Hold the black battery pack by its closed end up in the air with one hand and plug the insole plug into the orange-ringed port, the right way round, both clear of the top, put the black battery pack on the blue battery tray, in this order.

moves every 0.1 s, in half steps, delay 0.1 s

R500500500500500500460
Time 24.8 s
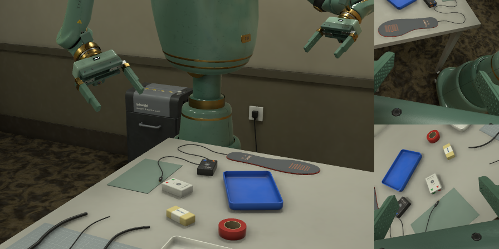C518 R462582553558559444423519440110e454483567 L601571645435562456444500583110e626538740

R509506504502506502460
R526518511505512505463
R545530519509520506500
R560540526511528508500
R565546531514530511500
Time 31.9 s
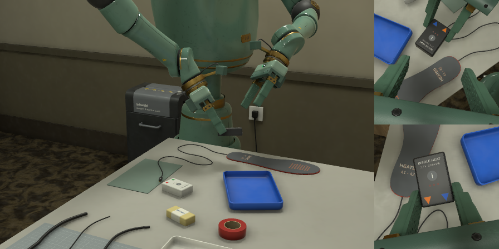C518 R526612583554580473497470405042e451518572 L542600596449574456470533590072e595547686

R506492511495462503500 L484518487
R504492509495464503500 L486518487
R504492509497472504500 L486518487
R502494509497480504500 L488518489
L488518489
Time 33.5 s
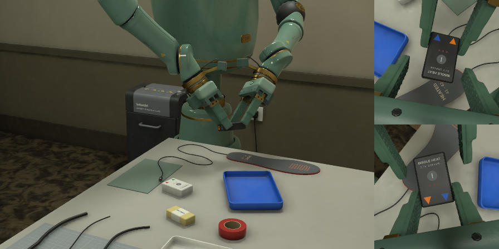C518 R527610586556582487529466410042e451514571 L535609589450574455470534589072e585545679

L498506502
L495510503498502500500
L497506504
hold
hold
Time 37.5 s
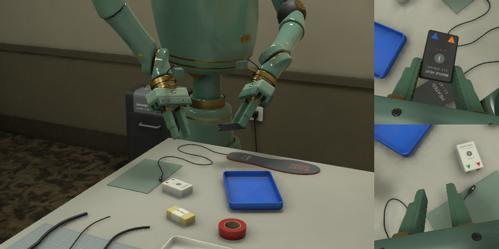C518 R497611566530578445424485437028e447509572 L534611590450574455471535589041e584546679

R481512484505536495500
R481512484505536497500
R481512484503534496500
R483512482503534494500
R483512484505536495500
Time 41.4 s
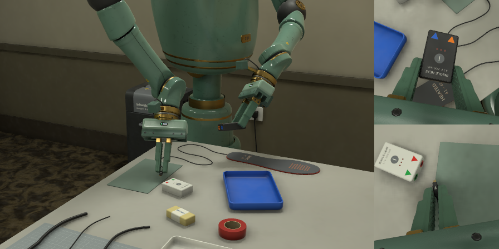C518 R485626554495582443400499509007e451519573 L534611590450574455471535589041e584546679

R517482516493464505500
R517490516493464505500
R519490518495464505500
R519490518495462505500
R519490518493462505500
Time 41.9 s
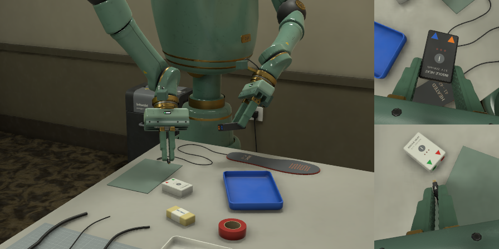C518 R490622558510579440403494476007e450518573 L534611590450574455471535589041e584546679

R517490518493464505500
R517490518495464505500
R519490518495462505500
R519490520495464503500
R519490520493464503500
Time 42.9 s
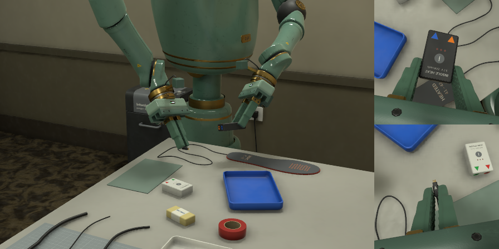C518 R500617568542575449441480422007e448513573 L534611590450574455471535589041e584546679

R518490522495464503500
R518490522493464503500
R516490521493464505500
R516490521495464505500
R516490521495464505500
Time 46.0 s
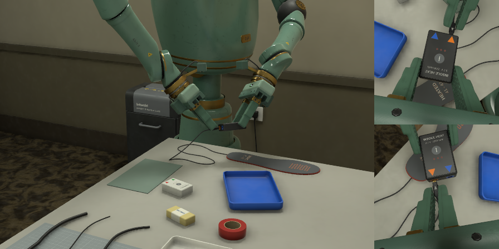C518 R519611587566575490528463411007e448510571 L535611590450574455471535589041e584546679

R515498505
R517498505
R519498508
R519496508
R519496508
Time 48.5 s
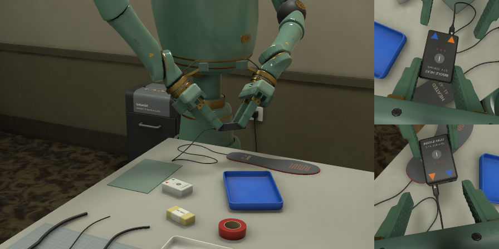C518 R520610587565576490528464411068e449510571 L534611590450574455471535589041e584546679

R533496498499504514500
R530496502499504514500
R517498505500502510500
hold
hold
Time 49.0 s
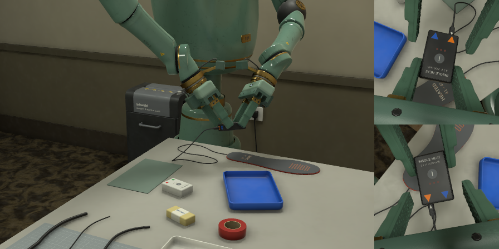C518 R526610587557581488529466411068e451512570 L534611590450574455471535589041e584546679

hold
R500500500500500498490
R500502500503500496482
hold
R500500500500502498500
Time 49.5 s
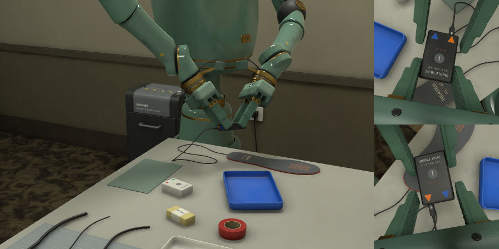C518 R526610587558581489529467410050e451512570 L534611590450574455471535589041e584546679

hold
R502498500500500500460
R500498500500500500460
R500498502500500500490
R500500502500500500490
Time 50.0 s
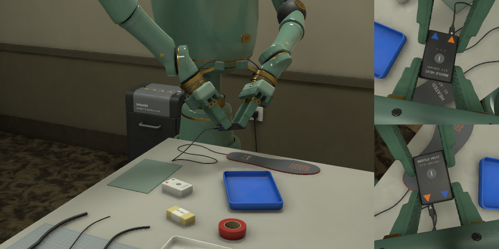C518 R526610586558580488528467410042e451513570 L534611590450574455471534589041e584546679

R500500502500498500490 L500498500500500500523
hold
R500498500
hold
L505490505
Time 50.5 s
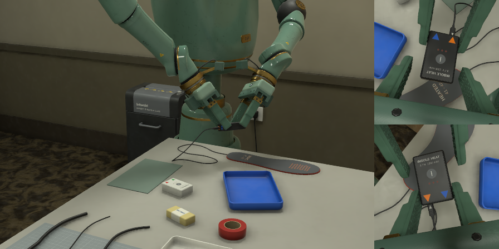C518 R526610586558580489529467410042e451512570 L534611590450574455471534589064e584546679

L515470515
L530456532
L543450549
R503500494502506500500 L551456563
R506502481504514499500 L555468574e585490563
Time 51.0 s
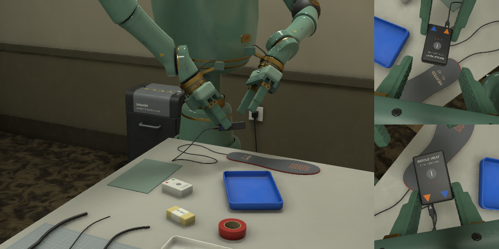C518 R527610586558580489527467410042e451513570 L543601599450574455471535589064e601544687

R507504465507522497500 L553480571e573490563
R509506453511530498500 L543488561e552492555
R510506447513534498500 L527492540e531494539
R511506445512534500500 L513498519e515498519
R509508445510534500500 L503500505e503500505
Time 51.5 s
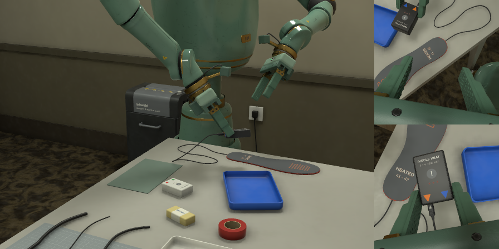C518 R529612574555581481502477403042e453514570 L553597612450574455471535589064e614542699

R511508445511534498500
R511506445513536498500
R511506445513536498500
R510506447510534500500
R510506447510534500500
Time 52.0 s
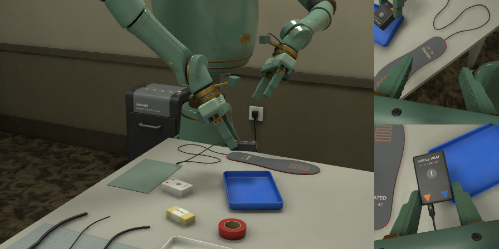C518 R532614559549583474470488405042e456516569 L552597612450574455471534589064e613542699

R508508447513534498500
R509508445513534498500e524506490
R511510441510534500500
R515518436510532500500
R513528435508526500500
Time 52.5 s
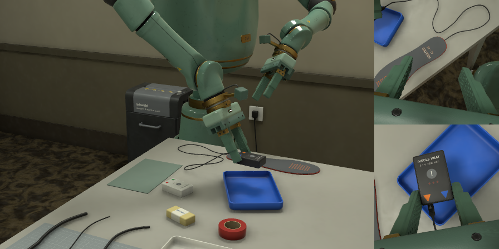C518 R535618543541586469442498418042e462519567 L552597612450574455471534589064e613542699

R511532443504514499500
R508526461
R503512482
hold
hold
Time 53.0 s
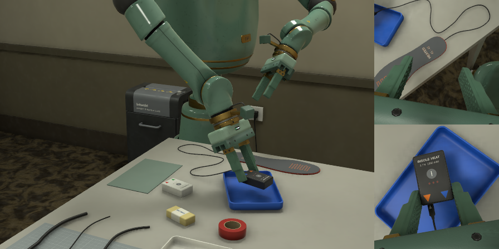C518 R537624534539587469437500422042e468523566 L552597612450574455471534589064e613542699

hold
hold
R499520506500502500500
R496540509
R497538507
R497522506
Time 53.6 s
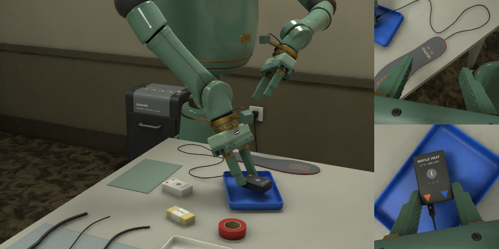C518 R536630535539587468437500423042e470527567 L552597612450574455471534589064e613542699

R499510504
hold
hold
R498502502
R498502502502500500518
hold
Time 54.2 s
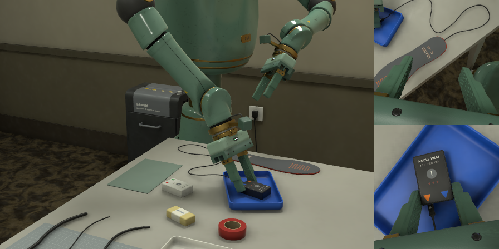C518 R536631536539586468437500423042e470529568 L552597612450574455471534589064e613542699

R498502502502500502500
hold
R500496502
R497478504
R493458505
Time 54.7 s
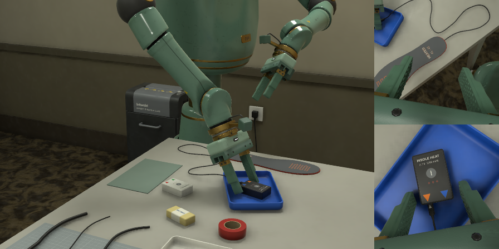C518 R536631536539587468437500423060e469527567 L552597612450574455471534589064e613542699

R493440507
R493428507
R495422505
R497422504
R500432502
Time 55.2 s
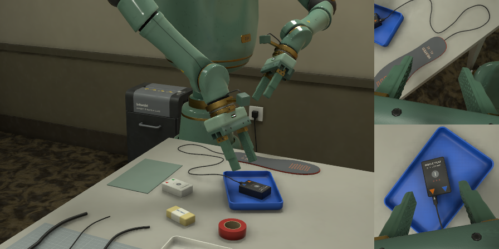C518 R534613537538587468437500423060e461514566 L552597612450574455471534589064e613542699

R500448500
R500472500
R502490500
hold
hold
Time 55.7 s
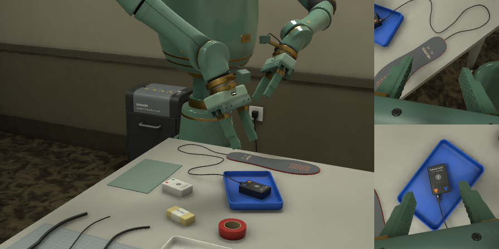C518 R535604537538587468437500423060e459510566 L552597612450574455471534589064e613542699

hold
hold
hold
hold
hold
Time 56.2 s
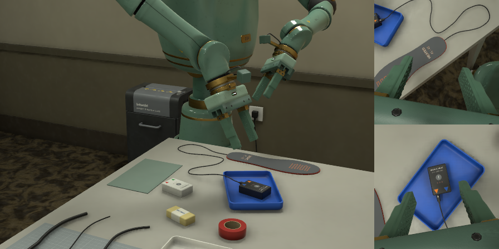C518 R535604537539587468437500423060e459510566 L552597612450574455471534589064e613542699

hold
hold
hold
hold
hold
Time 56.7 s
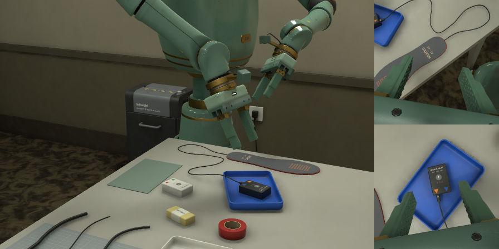C518 R535604537539587468437500423060e459510566 L552597612450574455471534589064e613542699

done
